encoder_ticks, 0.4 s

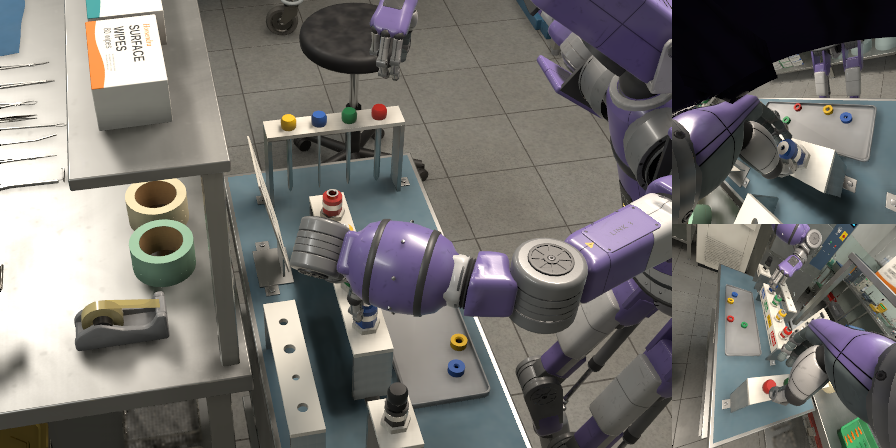R joints 148 87 -99 118 118 -78 -21, 375 -288 274, 0 -1 -100, 56 83 0, 40, tips 15 19 124, 24 74 125, 6 74 126, -9 41 66. L joints 115 31 -92 60 129 -99 -101, 520 150 155, 0 0 -100, 68 74 0, 28, tips 14 -24 124, 24 -67 125, 6 -67 126, -10 -43 56. Torso joints 463. Base. Camera 773 1155 1268, -15 -72 -68, -98 19 1
3731,3040,922,3388,3390,1159,1804,40,15,19,124,24,74,125,6,74,126,-9,41,66,3358,2404,1007,2731,3512,918,904,28,14,-24,124,24,-67,125,6,-67,126,-10,-43,56,463,0,0,2048

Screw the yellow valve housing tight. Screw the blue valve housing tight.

3730,3040,921,3388,3390,1160,1804,40,15,19,124,24,74,125,6,74,126,-9,41,66,3353,2500,1017,2864,3507,1082,1129,39,15,-19,124,24,-73,125,6,-74,126,-10,-42,59,463,0,0,2048
